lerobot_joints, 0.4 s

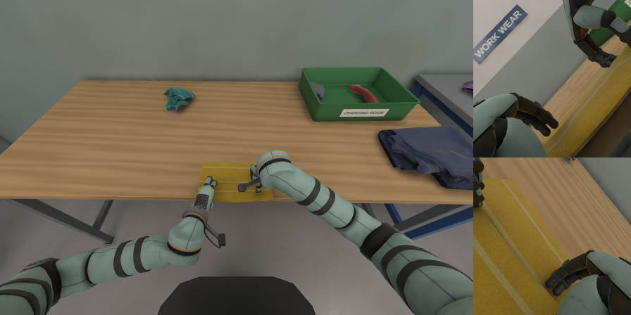R joints 40 25 -41 114 60 -119 91, 448 -64 21, -14 -1 -99, 98 14 -14, 41, tips 13 13 105, 17 66 105, 3 66 105. L joints 27 38 -64 127 -9 -89 102, 420 78 16, 54 -7 -84, -83 12 -54, 48, tips 12 -9 105, 18 -69 106, 3 -70 105. Torso joints 225. Base. Head 0 43. Camera 151 0 542, 62 0 -78, 0 -100 0
{"right_j1.pos": 40.0, "right_j2.pos": 24.9, "right_j3.pos": -41.2, "right_j4.pos": 114.0, "right_j5.pos": 59.8, "right_j6.pos": -119.3, "right_j7.pos": 91.1, "right_grip.pos": 50, "right_thumb_x.pos": 12.5, "right_thumb_y.pos": 12.7, "right_thumb_z.pos": 104.5, "right_index_x.pos": 17.4, "right_index_y.pos": 65.8, "right_index_z.pos": 105.3, "right_middle_x.pos": 3.3, "right_middle_y.pos": 66.0, "right_middle_z.pos": 104.8, "left_j1.pos": 26.8, "left_j2.pos": 37.7, "left_j3.pos": -63.7, "left_j4.pos": 126.7, "left_j5.pos": -8.5, "left_j6.pos": -88.7, "left_j7.pos": 101.9, "left_grip.pos": 59, "left_thumb_x.pos": 12.5, "left_thumb_y.pos": -9.1, "left_thumb_z.pos": 104.5, "left_index_x.pos": 17.7, "left_index_y.pos": -69.2, "left_index_z.pos": 105.6, "left_middle_x.pos": 3.1, "left_middle_y.pos": -69.7, "left_middle_z.pos": 104.9, "t1.pos": 224.6, "forward.pos": 0.0, "left.pos": 0.0, "turn_left.pos": 0.0, "pan.pos": 0.0, "tilt.pos": 43.1}

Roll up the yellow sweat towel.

{"right_j1.pos": 40.0, "right_j2.pos": 24.9, "right_j3.pos": -41.3, "right_j4.pos": 114.0, "right_j5.pos": 59.8, "right_j6.pos": -119.2, "right_j7.pos": 91.0, "right_grip.pos": 51, "right_thumb_x.pos": 12.5, "right_thumb_y.pos": 13.0, "right_thumb_z.pos": 104.0, "right_index_x.pos": 17.3, "right_index_y.pos": 66.3, "right_index_z.pos": 105.1, "right_middle_x.pos": 3.3, "right_middle_y.pos": 66.5, "right_middle_z.pos": 104.7, "left_j1.pos": 27.5, "left_j2.pos": 37.6, "left_j3.pos": -61.9, "left_j4.pos": 128.0, "left_j5.pos": -5.9, "left_j6.pos": -89.6, "left_j7.pos": 100.3, "left_grip.pos": 60, "left_thumb_x.pos": 12.6, "left_thumb_y.pos": -8.8, "left_thumb_z.pos": 104.5, "left_index_x.pos": 17.7, "left_index_y.pos": -69.3, "left_index_z.pos": 105.6, "left_middle_x.pos": 3.2, "left_middle_y.pos": -69.8, "left_middle_z.pos": 105.0, "t1.pos": 224.6, "forward.pos": -0.1, "left.pos": 0.0, "turn_left.pos": 0.0, "pan.pos": -0.1, "tilt.pos": 43.1}
